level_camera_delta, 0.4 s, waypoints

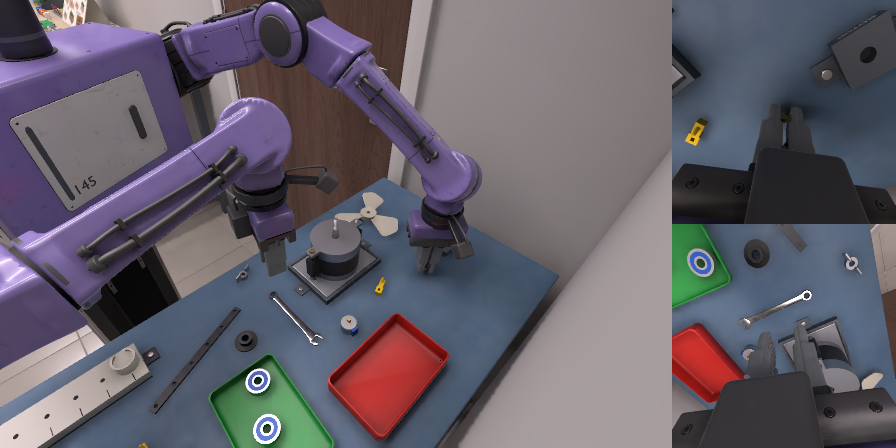R -91 400 349, 0 100 0, -47 0 88, 21. L 185 519 446, -1 100 0, 100 1 0, 9. Base. Camera 544, 1 68 73, 100 -1 0

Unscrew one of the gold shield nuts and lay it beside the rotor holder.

R520503527500638500500 L502512499500503499491 B500500500
